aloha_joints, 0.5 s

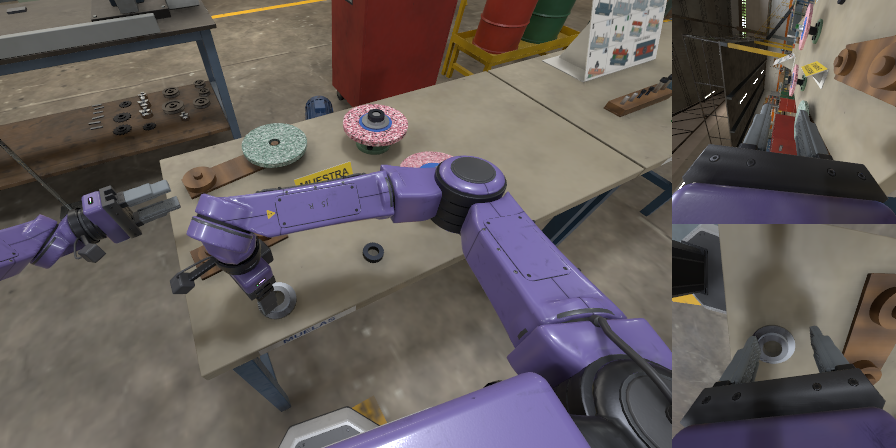R joints 84 14 91 101 48 110 -66, 403 49 42, 1 0 -100, 88 47 1, 70. L joints 111 43 30 79 73 -78 -21, 605 174 135, 25 -97 0, 0 0 -100, 36. Torso joints 711. Base. Head -17 52. Camera 122 -21 570, 58 -18 -79, -29 -96 0
[1.932, 0.747, 0.532, 1.379, 1.266, -1.356, -0.373, 0.38, 1.471, 0.236, 1.590, 1.764, 0.846, 1.923, -1.152, 0.74, 0.711, 0.000, 0.000, 0.000, -0.295, 0.913]

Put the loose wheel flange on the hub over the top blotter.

[1.933, 0.747, 0.532, 1.380, 1.266, -1.354, -0.374, 0.38, 1.464, 0.347, 1.579, 1.878, 0.851, 1.915, -1.144, 0.74, 0.711, 0.000, 0.000, 0.000, -0.292, 0.912]
